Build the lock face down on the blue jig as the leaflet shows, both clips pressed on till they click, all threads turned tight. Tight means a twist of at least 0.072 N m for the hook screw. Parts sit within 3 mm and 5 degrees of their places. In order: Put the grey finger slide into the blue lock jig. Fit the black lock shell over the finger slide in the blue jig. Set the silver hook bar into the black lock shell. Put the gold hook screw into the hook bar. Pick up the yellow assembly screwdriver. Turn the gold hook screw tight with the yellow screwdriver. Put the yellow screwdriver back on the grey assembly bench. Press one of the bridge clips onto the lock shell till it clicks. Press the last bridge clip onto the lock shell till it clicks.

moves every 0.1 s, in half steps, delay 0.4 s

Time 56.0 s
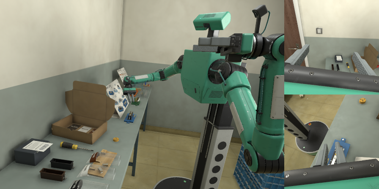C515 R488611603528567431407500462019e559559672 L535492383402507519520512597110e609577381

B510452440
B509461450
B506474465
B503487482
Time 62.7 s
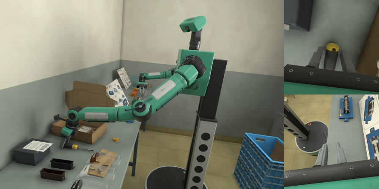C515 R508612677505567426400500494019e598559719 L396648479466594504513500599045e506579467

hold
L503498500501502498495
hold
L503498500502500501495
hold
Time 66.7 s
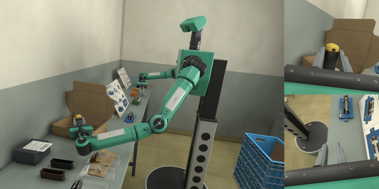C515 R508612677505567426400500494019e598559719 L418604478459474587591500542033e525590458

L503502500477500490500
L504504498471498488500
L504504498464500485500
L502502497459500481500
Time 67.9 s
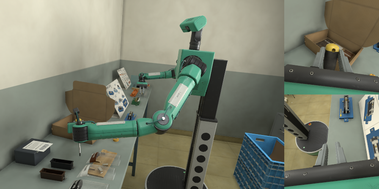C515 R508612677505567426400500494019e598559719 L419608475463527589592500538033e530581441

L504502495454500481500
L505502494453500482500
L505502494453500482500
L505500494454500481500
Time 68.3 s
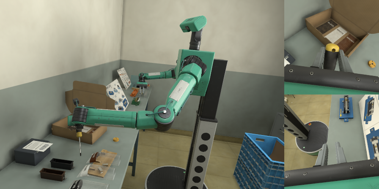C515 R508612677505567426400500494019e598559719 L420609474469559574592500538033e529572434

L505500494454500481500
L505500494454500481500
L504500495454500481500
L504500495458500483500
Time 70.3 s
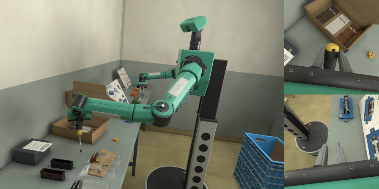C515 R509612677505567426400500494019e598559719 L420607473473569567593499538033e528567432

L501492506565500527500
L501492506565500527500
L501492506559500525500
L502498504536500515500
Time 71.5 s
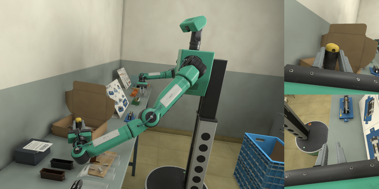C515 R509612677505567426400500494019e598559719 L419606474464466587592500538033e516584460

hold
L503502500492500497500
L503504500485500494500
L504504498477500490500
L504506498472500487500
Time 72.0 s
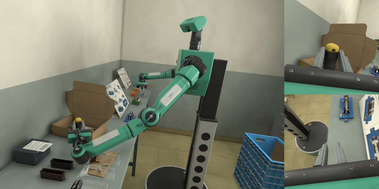C515 R509612677505567426400500494019e598559719 L419606474464466587592500538033e516584460

L505508496463500482500
L505510496457500480500
L505510496454500478500
L504510498453500479500
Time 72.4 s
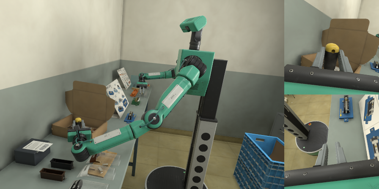C515 R508612677505567426400500494019e598559719 L419606474462480591592501538033e522586454

L504510495450500480500e518470456
L504510495450498480500e511466458
L504510495452498481500
L504510495452500481500
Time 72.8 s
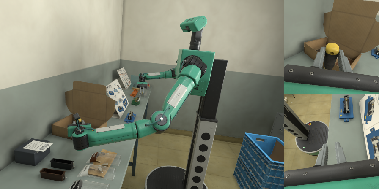C515 R509612677505567426400500494019e598559719 L420607474463515592593500538032e529582443

L504510495452500481500
L504510495450500483504
L505510494452500481500
L503510492452498481504
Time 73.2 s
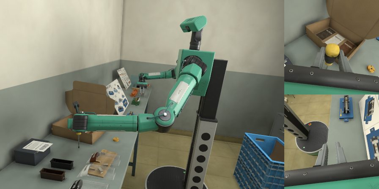C515 R509612677505567426400500494019e598559719 L420608474467546582593499538032e531576436

L502508494450498483500
L505510494449500481500
L503508492449500481500
L503508492452498481500
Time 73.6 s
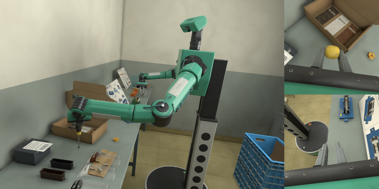C515 R509612677505567426400500494019e598559719 L420609473477578558593499538032e525564432

L505508494452498481500
L502508494452500484500
L502506494468500489500
hold
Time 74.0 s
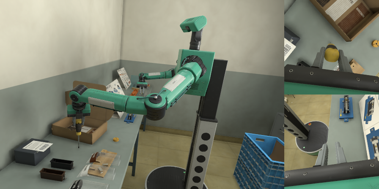C515 R509612677505567426400500494019e598559719 L421610472488594532593499538032e519560434

hold
hold
L502504497506500505500
L503504500514500508500
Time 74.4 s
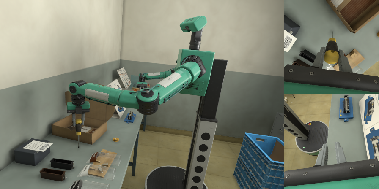C515 R508612678505567426400500494019e598559719 L421610472498600507593499538032e511556439

L502504501512500507500
hold
hold
hold
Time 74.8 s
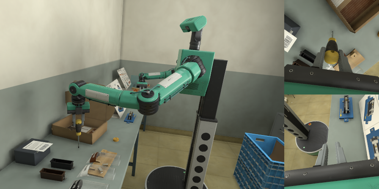C515 R508612677505567426400500494019e598559719 L421610471496599511593499538032e511556439

L503490500485498494500
L502484497468498486500
L502486497458500483500
L504494495459500484500
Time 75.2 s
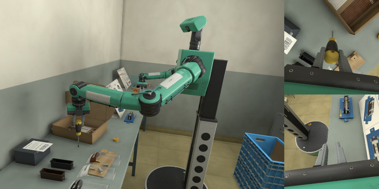C515 R508612677505567426400500494019e598559719 L421611472494599514593500538031e513557437

L504500495473500490500
L502502497486500495500
L502504497
L504504498
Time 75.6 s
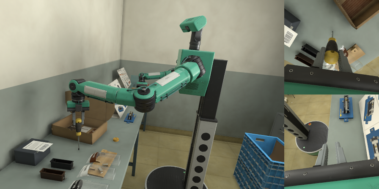C515 R508612677505567426400500494019e598559719 L421609471504600491592500538031e507554442

L503502500505500504500
L503502500509500504500
L502504501514500505500
L502504501514500505500
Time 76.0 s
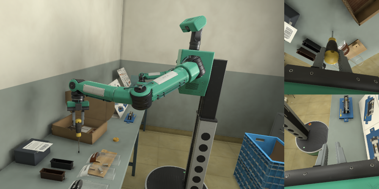C515 R508612677505567426400500494019e598559719 L421610471508598482592500538031e504554446

L503502500510500503500
hold
L502502501
hold
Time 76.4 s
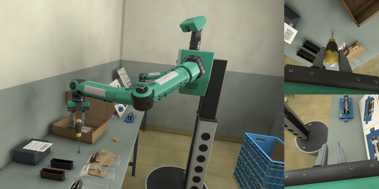C515 R509612677505567426400500494019e598559719 L421610471505599487592501538032e505554444

L502500501503500500490
L503480502507502500500
L503456502513504502500
L503432502519506504500
L505418506525508506500
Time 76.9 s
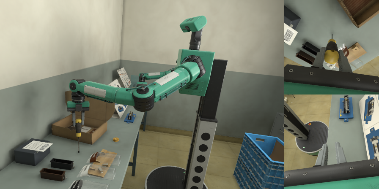C515 R508612677505567426400500494019e598559719 L421610471504599490592500538031e506554443

L507404510534510508500
L510396513542512507500e517486478
L514390515550512507500e514490481
L517386518554510505500
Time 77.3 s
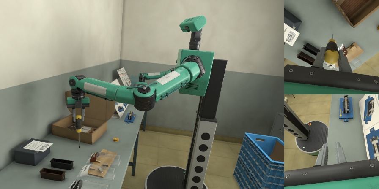C515 R508612677505567426400500494019e598559719 L421602472502600498593498536031e507552440

L520384520556508502500
L523382520558506499500
L525380524561504496500
L527382533562502491500
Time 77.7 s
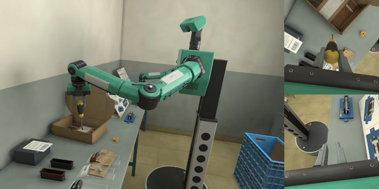C515 R508612677505567426400500494019e598559719 L423580474498596528596495527031e512548435

L536394552561498486500
L541410571560496480500
L547434591556492475500
L548454602554490468500
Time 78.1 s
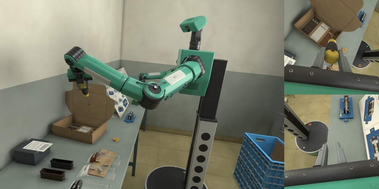C515 R508612677505567426400500494019e598559719 L427555479500576565597485519031e513546432

L550466606549486462500
L549472605545484457500e533568513
L547478603539482452500
L546482602530480447500
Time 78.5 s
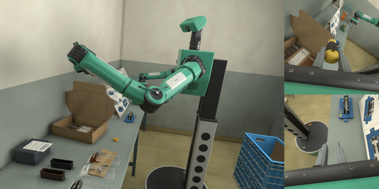C515 R508612677505567426400500494019e598559719 L436535496504537593592462511031e518556433

L546488602519476444500
L547498601513474442500
L544508594505476444500
L541518589498476446500
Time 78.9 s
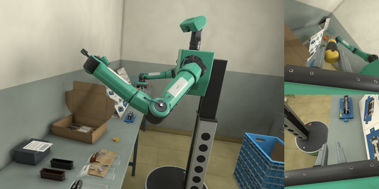C515 R508612677505567426400500494019e598559719 L444529515500509600577436506031e523565434

L535526579492476451500
L535530569488480456500
L533530560485482461500
L532530554484484465500e461456508
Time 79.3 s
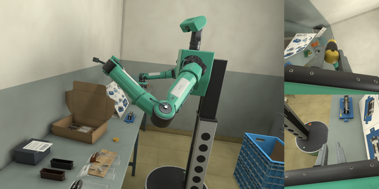C515 R509612677505567426400500494019e598559719 L454528536484503599543410509031e529565430

L532532554481484466500e452478527
L532536557477482465500
L536540565469480461500
L541546571466478459500
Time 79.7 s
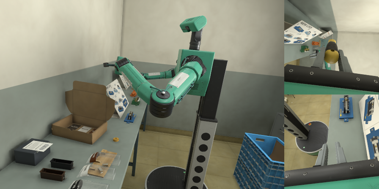C515 R508612677505567426400500494019e598559719 L460534552473518594509403521031e524551425

L543550575459476459500
L548556576455476461500
L547564573452478461500e408474641
L547572568451480463500
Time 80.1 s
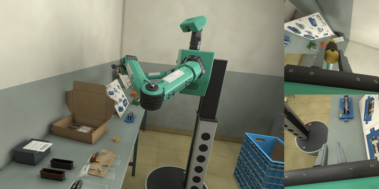C515 R508612677505567426400500494019e598559719 L468544567469547582475412541031e507548439

L543578560450480467500
L539582555452482471500
L534584551456484475500
L531580546461486478500
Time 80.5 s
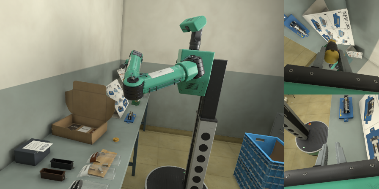C515 R508612677505567426400500494019e598559719 L476555581474576559447437558031e491545461

L527576538466490482500
L521568528471492485500
L515558516480494490500
L510546507489496494500
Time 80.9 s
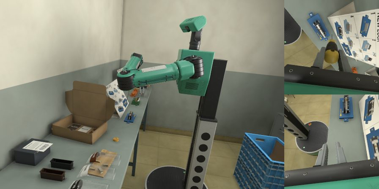C515 R508612678505567426400500494019e598559719 L484573594488596525429474565031e482544491

L504526501495498496500
L502510497
hold
hold
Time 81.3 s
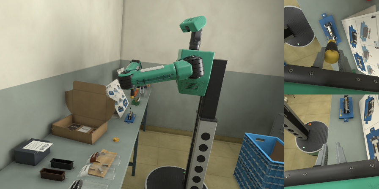C515 R508612678505567426400500494019e598559719 L489589601499600502423498564031e482547508

hold
L500508500499502502500
L500520500497502500500
L500522500
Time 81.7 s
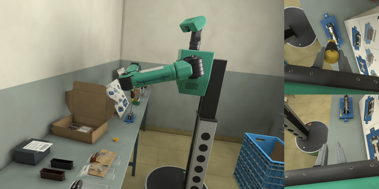C515 R508612677505567426400500494019e598559719 L489593602501600500422500563031e483549509

L501516498
L502512497
L502514497
hold
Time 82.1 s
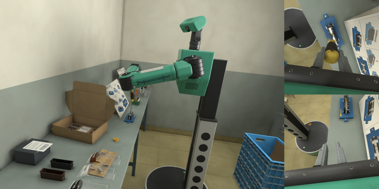C515 R508612678505567426400500494019e598559719 L489596602501600498423501564031e483550510

L501514498
hold
hold
L501508496501546498500
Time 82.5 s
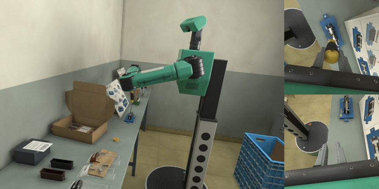C515 R509612677504567426400500494019e598559719 L489597602500600498423501564031e483551510

L501504496501594498500
L501502496501612498500
L501502496500614500500
L501502496500614500500
